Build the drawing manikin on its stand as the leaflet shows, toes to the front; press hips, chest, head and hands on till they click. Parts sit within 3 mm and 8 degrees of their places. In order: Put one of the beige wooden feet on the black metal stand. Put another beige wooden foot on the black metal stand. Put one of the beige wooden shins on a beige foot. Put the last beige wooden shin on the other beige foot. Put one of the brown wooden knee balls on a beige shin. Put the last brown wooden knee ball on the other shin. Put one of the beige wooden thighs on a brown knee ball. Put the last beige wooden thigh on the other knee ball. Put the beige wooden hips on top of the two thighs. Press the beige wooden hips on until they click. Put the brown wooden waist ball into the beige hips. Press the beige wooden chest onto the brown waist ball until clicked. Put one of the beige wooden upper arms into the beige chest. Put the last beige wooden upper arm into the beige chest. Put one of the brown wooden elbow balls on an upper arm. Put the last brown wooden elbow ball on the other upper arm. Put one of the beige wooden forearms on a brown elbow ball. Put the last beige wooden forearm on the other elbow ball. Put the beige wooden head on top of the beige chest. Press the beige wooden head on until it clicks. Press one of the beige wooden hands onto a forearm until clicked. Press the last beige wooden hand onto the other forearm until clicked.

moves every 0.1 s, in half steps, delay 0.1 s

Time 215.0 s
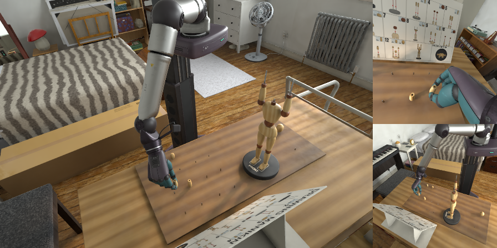C540 R476659363534594500500500400003t515535624i516560625m507545563r490542556l478541551e482538431

R581392536501474499500r500502499
R584392538501474499500
R584392538501472499500
R584392538500472500500
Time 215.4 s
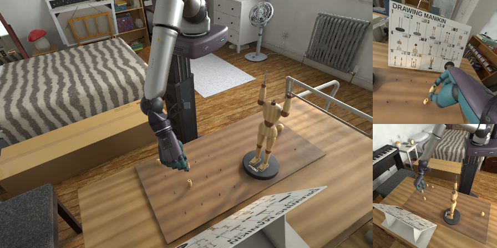C540 R490641369534594505514500401003t515535624i516560625m507545563r490543555l478541551e489521436

R585392537500472500500
R587394538500472500500
R587394538501472499500
R587394538501472499500
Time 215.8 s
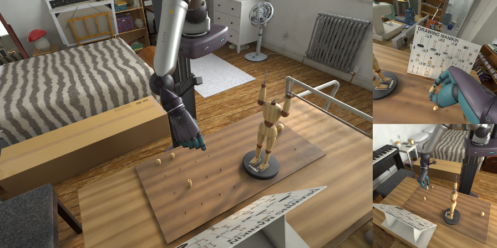C540 R504624375532594510530499405003t515535624i516560625m507545563r490543555l478541551e498506443

R584394538501472499500
R584394538500472500500e541430562
R584392538500474500500e539434565
R585392540500474500500e536438568
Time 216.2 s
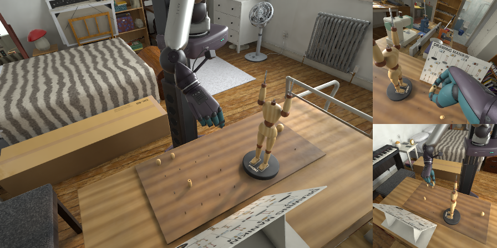C540 R518606381531594514544499410003t515535624i516560625m507545563r490543555l478541551e505494453

R585394540501474499500e534444566
R585394537503472500500e532450566
R585394537501472501500
R584394536500472500500
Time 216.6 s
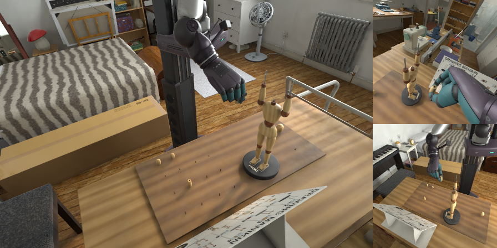C540 R532589387528594520558500418003t515535624i516560625m507545563r490543555l478541551e511485465

R584394538500474500500
R581400539501474499500
R574420535501476499500
R562446530500480500500
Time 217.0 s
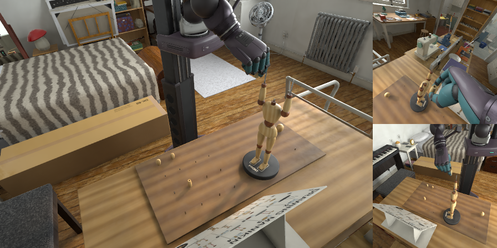C540 R546572394525594524569500428003t515535624i516560625m507545563r490543555l478541551e514480474

R541480518500486500500
R520506510
hold
hold
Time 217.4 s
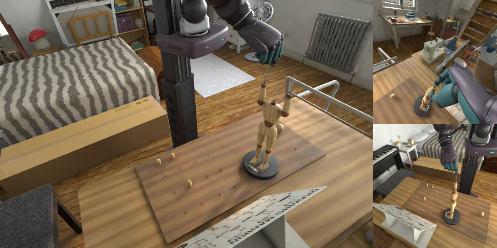C540 R551571396523594525574500432003t515535624i516560625m507545563r490543555l478541551e516479475

R497502503t502510497
hold
hold
hold
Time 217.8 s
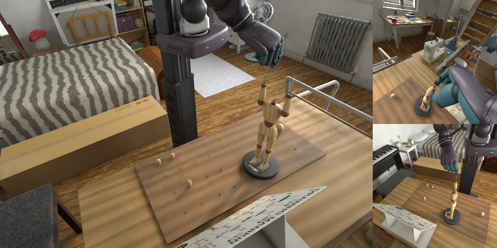C540 R551571396523594525574500432003t516534624i516560625m507545563r490543555l478541551e516479475

hold
hold
R499500501
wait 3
R497500503
R494502503497500497500
R493504505497500494500
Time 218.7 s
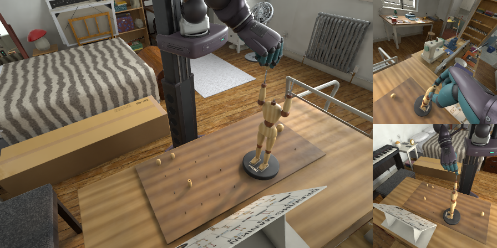C540 R551572396523594525574500432003t516534624i516560625m507545563r490543555l478541551e515479475

R494504503
hold
R499504501
R499506501
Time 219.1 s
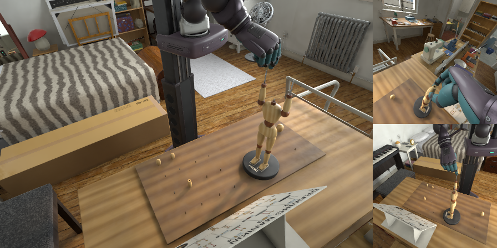C540 R551572396525594524574498432003t516534624i516560625m507545563r490543555l478541551e515480475

R497508503
R497508503
R497508503
R500506503
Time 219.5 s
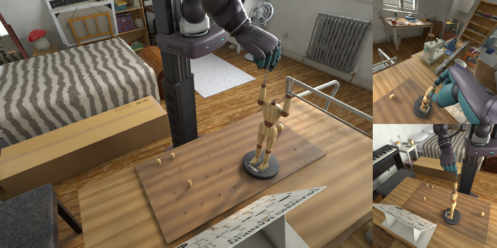C540 R551574396525594524574498432003t516535624i516560625m507545563r490543555l478541551e515480474

R499504501
hold
hold
hold
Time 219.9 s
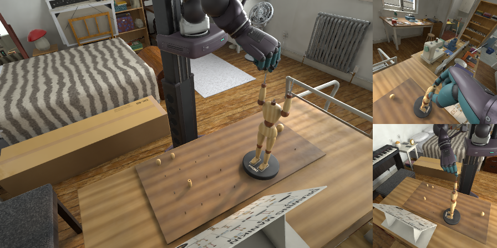C540 R551575396525594524574498432003t516535624i516560625m507545563r490543555l478541551e515480474

R499508504
R499520504
R499534504
R499542501
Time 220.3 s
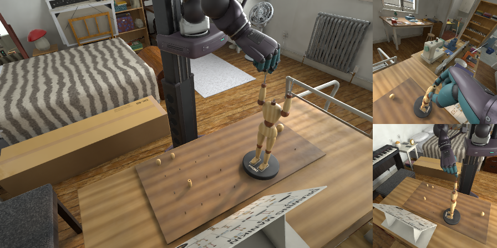C540 R551577396525594524573497432003t516535624i516561625m507545563r490543555l478541551e515481472

R499542501
R499534501
R497520503
hold
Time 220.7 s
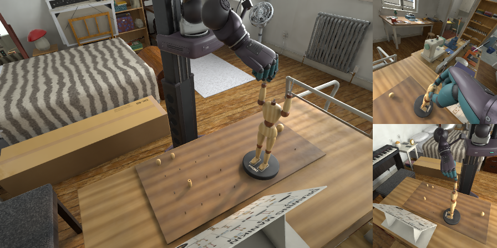C540 R551584396525594524574498432003t516535624i516561625m507545563r490543555l478541551e516483469

hold
hold
R499500501t500507498i501492498
R499502501t500502499i500497499
Rt500499500i500501500e493500499
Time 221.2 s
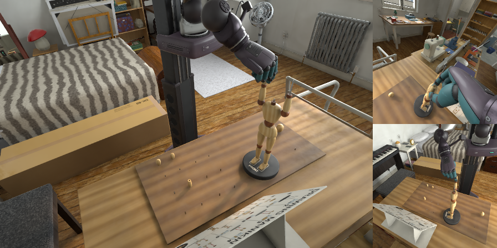C540 R551584396525594524574498432003t515534624i515561625m507545563r490543555l478541551e516483469

R497498500t500497500i500503500
R484490488500500503500t500495500i500505500
R469486472502502504500t500493500i500507500m500499505r500498504l500500503
R446504462502506504500i500504500m500499504l500499503
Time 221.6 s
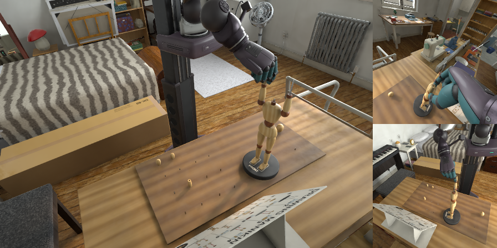C540 R549583394524594524573499432011t515529624i515567625m507544564r490543556l478541552e515483468

R426534457501510501500m500500506r500498507l501498506
R415566460501514501500t500498500m499500506r500500504l500499503
R410584465500518500500m499500506r500500502l500500503
R409596469500520500500m500499503r500500502l500500502
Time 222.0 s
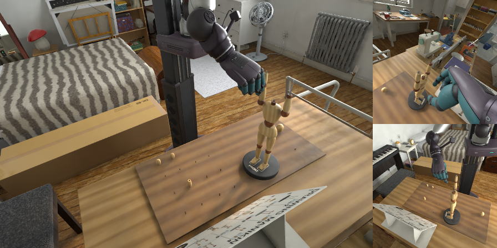C540 R536592387525594523568500427015t515526624i516569625m506543572r490541562l478540557e512489460

R409600472500520500500m500500502e457552437
R411600473500520500500r500500502
R412600472500520500500r500500502l501500501
R412600472499520499500m500500501
